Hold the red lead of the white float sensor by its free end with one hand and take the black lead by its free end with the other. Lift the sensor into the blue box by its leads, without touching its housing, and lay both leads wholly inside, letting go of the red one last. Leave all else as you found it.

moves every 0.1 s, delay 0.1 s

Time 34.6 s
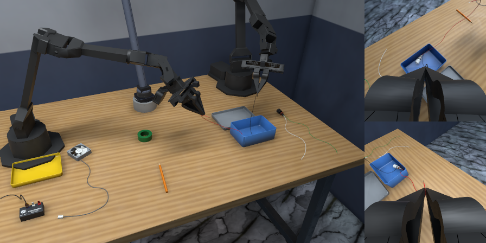C534 R515637460561576475464498407002 L569639495481579442405500530000

L523543471506494498500
L514536467
L508524469502498499500
L503514475501499499500
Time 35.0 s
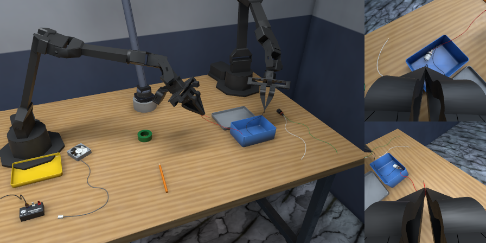C534 R515637460561576475464498407002 L575652487486583446403499525000

L501506483
L500500489
hold
hold
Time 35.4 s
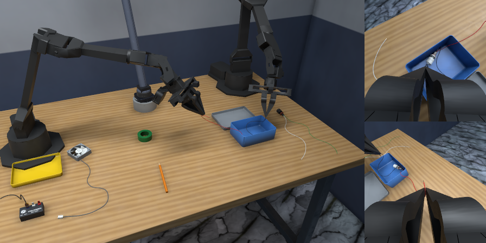C534 R515637460561576475464498407002 L575655484486584448403499525000

L500495494
hold
hold
hold
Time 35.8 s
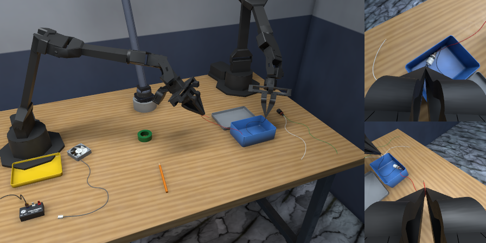C534 R515637460561576475464498407002 L575655484486584448403499525000

hold
hold
hold
hold
